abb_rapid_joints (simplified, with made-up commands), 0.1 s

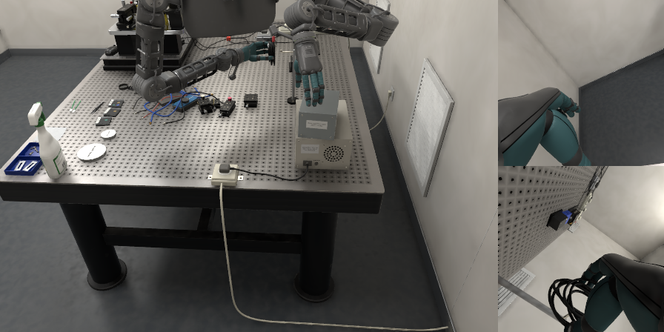R joints 4 18 -120 111 -72 -12 -24, -161 204 232, 33 94 -1, -94 33 0, 66, tips 15 8 125, 21 89 126, 4 88 125, -12 84 121. L joints 56 47 -57 131 41 -97 67, 467 138 369, 0 0 -100, -100 0 0, 96, tips 15 12 123, 21 -106 124, 4 -106 125, -13 -107 122. Torso joints 481. Base. Camera 1498 -230 941, -78 15 -61, 21 98 -4
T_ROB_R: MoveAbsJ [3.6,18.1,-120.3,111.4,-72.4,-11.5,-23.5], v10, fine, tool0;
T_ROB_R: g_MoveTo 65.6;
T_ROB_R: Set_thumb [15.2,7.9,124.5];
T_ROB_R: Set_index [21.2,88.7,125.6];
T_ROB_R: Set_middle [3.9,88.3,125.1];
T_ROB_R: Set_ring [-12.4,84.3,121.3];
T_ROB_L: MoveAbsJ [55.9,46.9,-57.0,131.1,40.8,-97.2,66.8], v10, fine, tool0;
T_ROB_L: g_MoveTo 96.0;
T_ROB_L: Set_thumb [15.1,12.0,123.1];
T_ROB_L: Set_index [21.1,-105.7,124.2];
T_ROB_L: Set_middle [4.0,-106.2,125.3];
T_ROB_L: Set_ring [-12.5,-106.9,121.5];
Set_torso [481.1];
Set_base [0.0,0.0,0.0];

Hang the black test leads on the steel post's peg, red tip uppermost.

T_ROB_R: MoveAbsJ [5.0,16.1,-120.9,110.7,-69.3,-12.3,-24.8], v100, fine, tool0;
T_ROB_R: g_MoveTo 50.7;
T_ROB_R: Set_thumb [15.5,38.9,119.5];
T_ROB_R: Set_index [20.8,70.2,124.8];
T_ROB_R: Set_middle [4.0,76.9,123.9];
T_ROB_R: Set_ring [-11.9,80.6,120.9];
T_ROB_L: MoveAbsJ [55.9,46.8,-57.0,131.2,40.8,-97.1,66.8], v10, fine, tool0;
Set_base [0.2,0.0,0.0];
